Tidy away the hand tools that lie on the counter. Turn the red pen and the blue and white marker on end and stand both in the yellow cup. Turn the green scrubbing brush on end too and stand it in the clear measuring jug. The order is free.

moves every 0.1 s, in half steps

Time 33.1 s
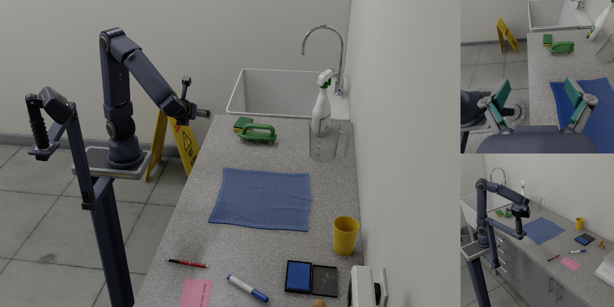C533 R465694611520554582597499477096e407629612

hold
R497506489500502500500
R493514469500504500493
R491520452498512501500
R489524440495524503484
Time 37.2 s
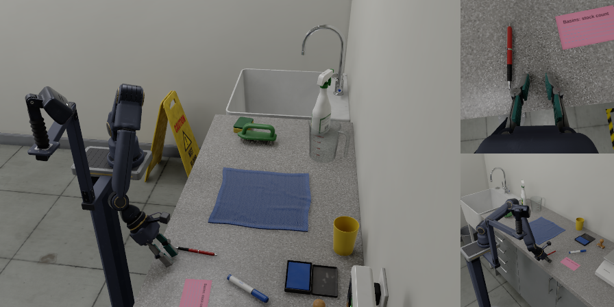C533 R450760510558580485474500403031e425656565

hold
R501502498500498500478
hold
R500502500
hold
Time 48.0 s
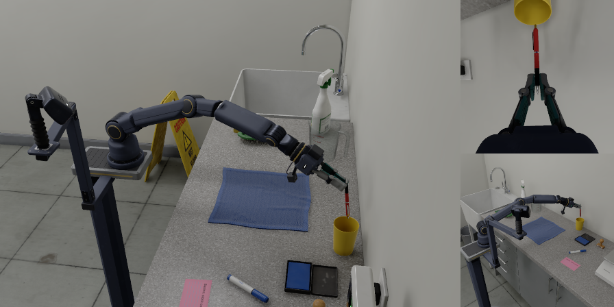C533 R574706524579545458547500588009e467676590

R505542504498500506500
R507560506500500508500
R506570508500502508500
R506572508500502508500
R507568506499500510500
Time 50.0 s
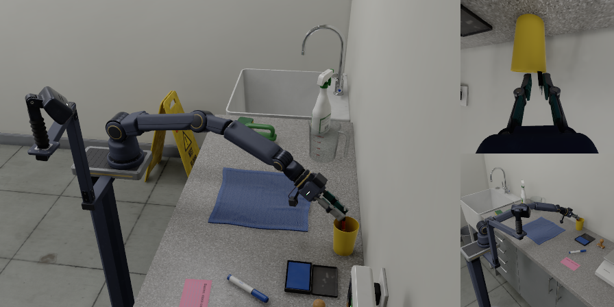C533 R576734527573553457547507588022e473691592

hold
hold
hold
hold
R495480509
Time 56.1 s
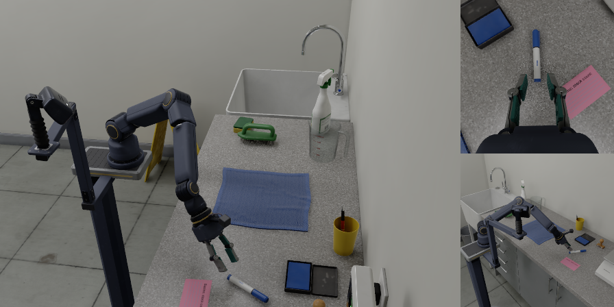C533 R493748492546580461435500424037e456668580

R507516496
R511534491
R511542491
R511538491
R509530492
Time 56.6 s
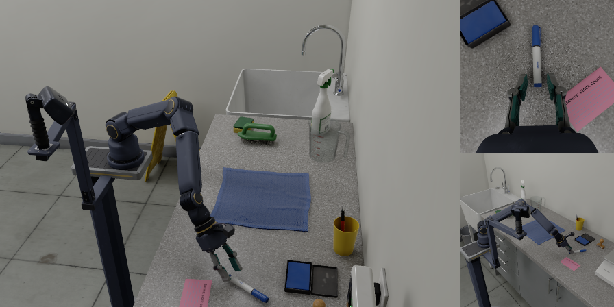C533 R495757491546580461435500424037e458674576

R507520496
R503510497
hold
hold
R500500500500500500476
hold
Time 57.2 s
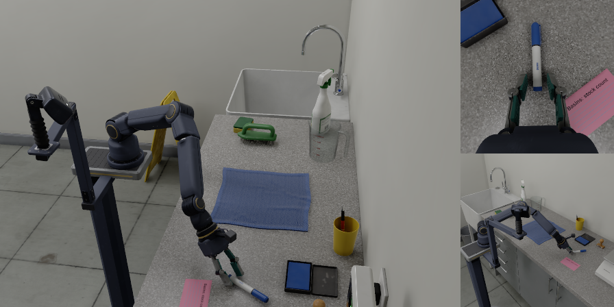C533 R496759490546580461435500424037e458676575

hold
hold
hold
hold
hold
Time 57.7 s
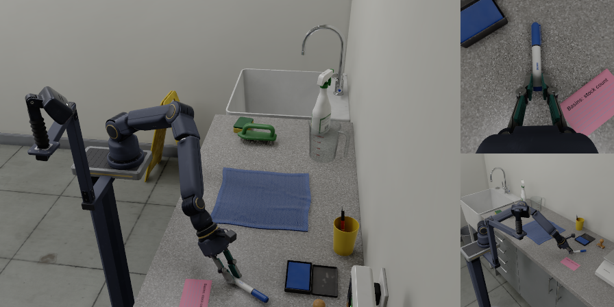C533 R496759490546580461435500424016e458676575

hold
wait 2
R500480500
R502460501
R503448503495492503500
R507444504490484505500
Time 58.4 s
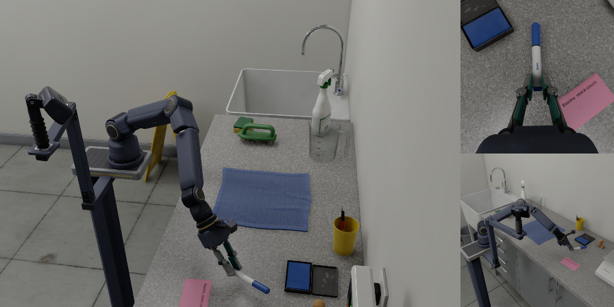C533 R497750490547579461438497421016e457672577

R510448503485478508500
R512456503481474509500
R515462506480472511500
R517466507480472511500e501488517
R517468507478472510500
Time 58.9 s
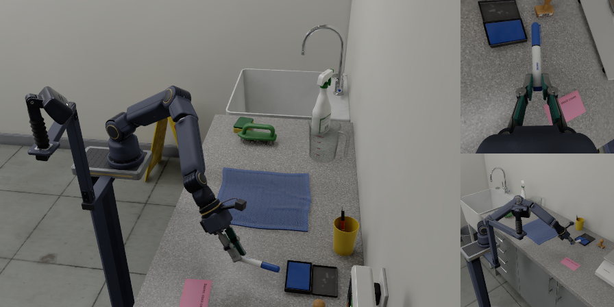C533 R501739492549577459461477411016e456666581

R519468508478472512500
R521468508478472512500
R521470508478472510500
R522472511478472510500
R526474512478474512500
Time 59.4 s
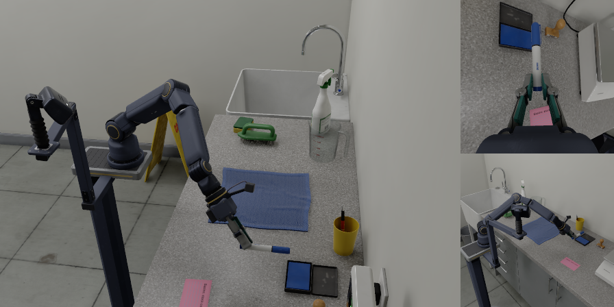C533 R506730494553573456490454412016e455662585

R528474512478474512500
R526474510478474512500
R528476510478474512500
R530478513478474512500
R530478513476474512500
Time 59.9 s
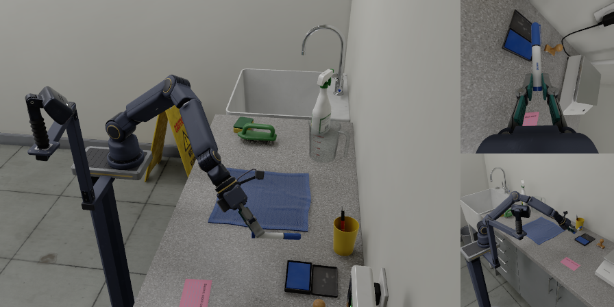C533 R514724498555569454517436425016e455660589

R530478513475474513500
R531480514475474513500
R531482514475476513500
R531484514477476514500
R531484514478476512500
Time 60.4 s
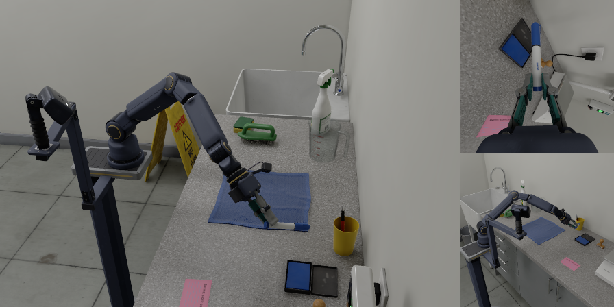C533 R523719501558566452542425449016e456659592

R531484514475476513500
R531482514475476513500
R531484514475476513500e511504512
R533486514475476513500
R533484514475478513500
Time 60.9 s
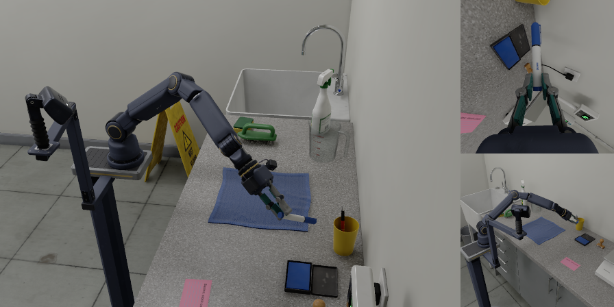C533 R532714505561562450561424479016e458660594

R531484514473478513500
R531484514473478513500
R531484514475478515500
R531484514475478515500
R533484516473478515500
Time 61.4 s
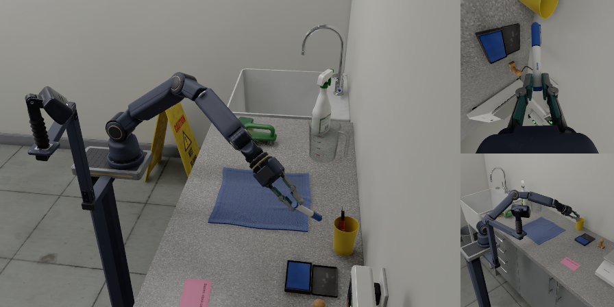C533 R541710509563557448572432513016e460661597

R533486516473478515500
R533486514475480515500
R534484512473480515500
R533486514473480515500
R533488516473480515500
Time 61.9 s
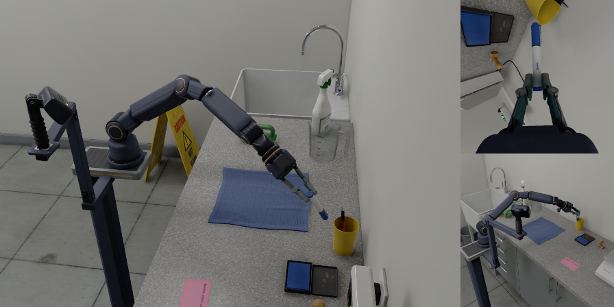C533 R550706513565553446576451543016e463664598

R533488514473480515500
R533488514473480515500
R533490514473482515500
R535492517472482517500
R533492516472482517500
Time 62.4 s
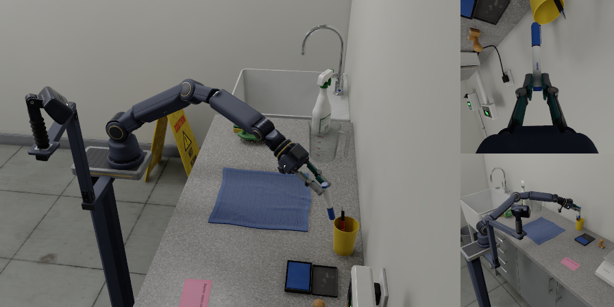C533 R560703518568549445571478567016e466668600

R531494514475484513500
R531496514478486512500
R533502514480488511500
R535506515483490509500
R533512514490494505500
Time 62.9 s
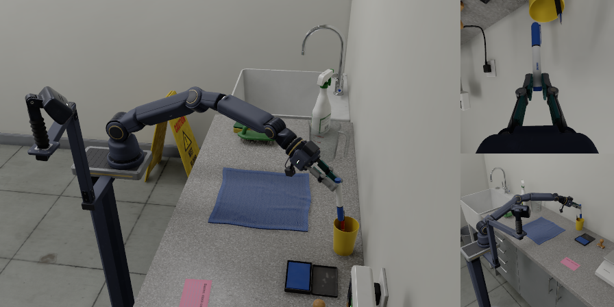C533 R569703522569546444564499577016e470676600

R526514512496496501500
R516510509498498499500
hold
R502500501
hold
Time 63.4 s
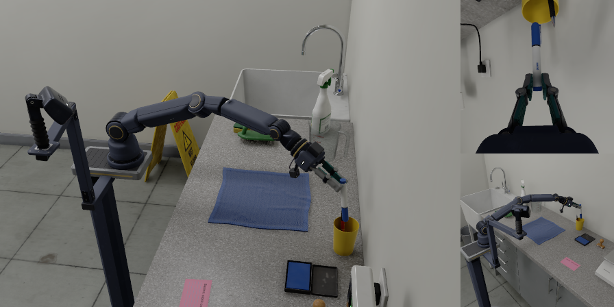C533 R572705523569545444563500578016e472680599

hold
hold
R499522496504500501500
R500544494508500502500
R500562492512500503500
R501570490513498504500
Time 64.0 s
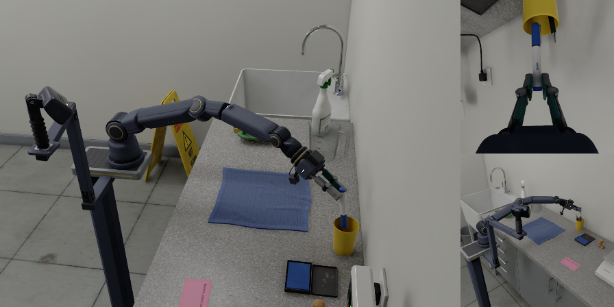C533 R572716521568550447563496578016e473685595

R501570490514498502500
R499564489512500502500
R500556492510500503500
R502546494508500502500
R499534496504500501500
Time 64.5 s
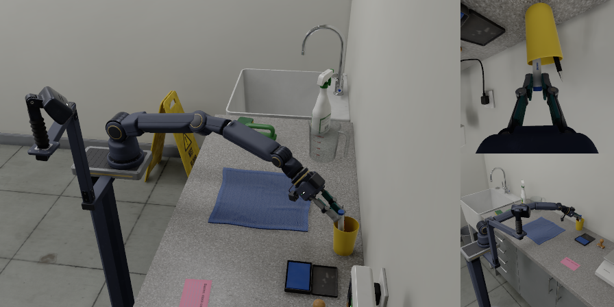C533 R572731519568556452563490577016e473693590

R499522496
R501512498
hold
hold
R500500500500500500514
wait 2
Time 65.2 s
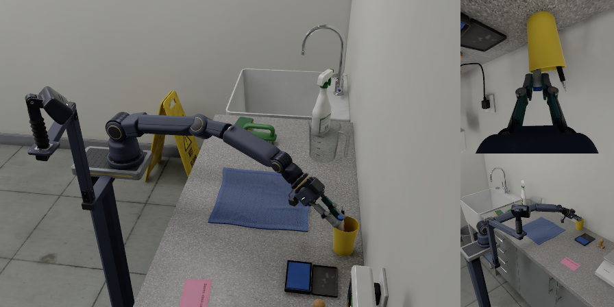C533 R572734519568556452563490577016e473694589

hold
hold
hold
hold
hold
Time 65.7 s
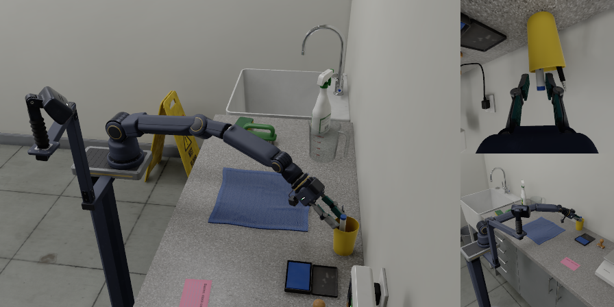C533 R572734519568556452563490577030e473694589

hold
hold
R489480501
R479460502
R471442506502500501500e490432528
R464434510504502499500
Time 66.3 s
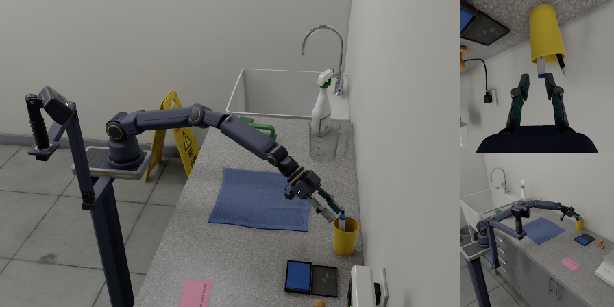C533 R568726519568556453563490577030e472684593

R458432529512508493500
R454444549520514487500
R461466561525516485500
R467486568527516485500
R473498571527518485500
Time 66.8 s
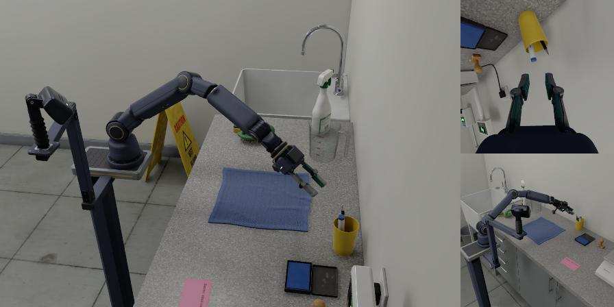C533 R557713533569557455569468566030e463661605

R475504572528518483500
R476506572528518483500
R476506572527518485500
R476506572529518486500
R476504572529518486503
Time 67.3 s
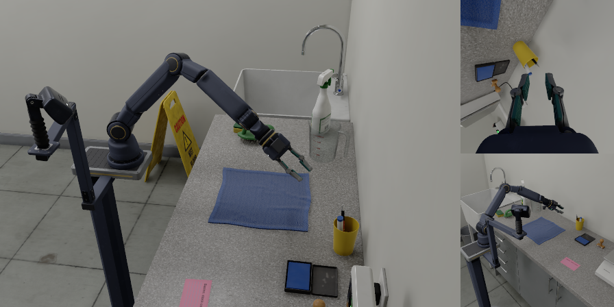C533 R550714553570558459571443541030e454650615

R477504570529518488500
R476506572529518488504
R475506572527518485500
R476506572527516485506
R475506570529516488500e461476491
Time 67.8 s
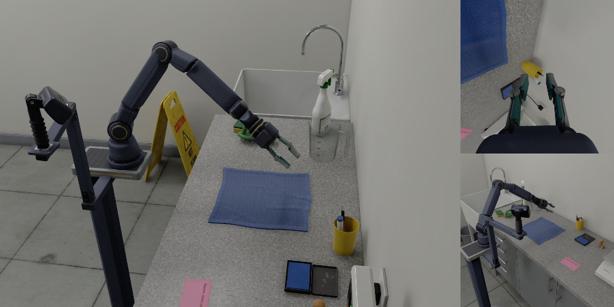C533 R543715573572559462566426511036e444642620

R475506572529518488500e466480496
R476506572529518488500
R477506570529518488505
R476506572529518488500
R476504572529518488503
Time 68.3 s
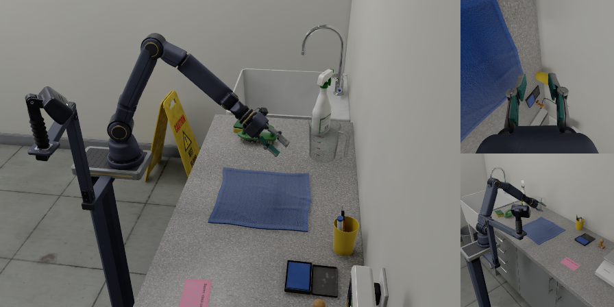C533 R536717594573560466556420478041e436637621

R476506572530518490500
R475506572530518490500
R476504572528518490500
R476504572528518490504
R476506572530520490500
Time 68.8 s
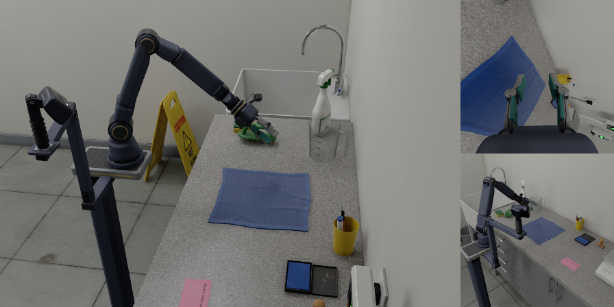C533 R529718614573561470541425448046e431635624

R476506572530520490500
R476504574528518490500
R476506574528518490500
R476506572530518490500
R476504572529518492500
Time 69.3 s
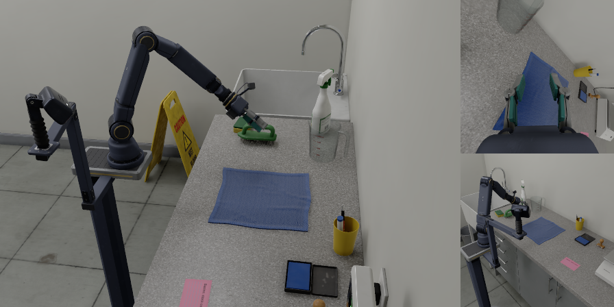C533 R522719634574562474522441422047e428634629

R476506572529520492500
R476508572529520492500
R475510572529518492500
R475514572529518492500
R477518570529520492500
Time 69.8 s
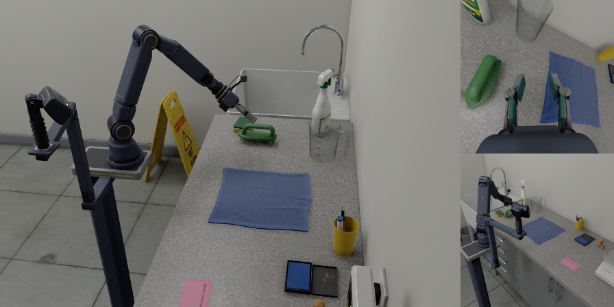C533 R515722655575563478502465406047e429635634

R477520570529520494500
R476526568531520495500
R476530566529518494500
R477534564527516493500
R475538562523514494500
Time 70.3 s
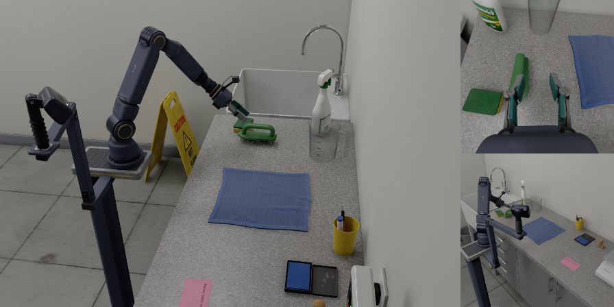C533 R508729673575564482483492402047e433640643

R478536554516510496500
R482534547509506498500
R487530538
R490524526
R494514515
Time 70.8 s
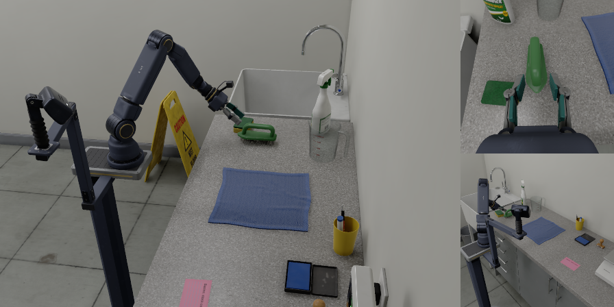C533 R504738685575564482477500403047e437645652

hold
hold
R500500500
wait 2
R507518498
R514536496
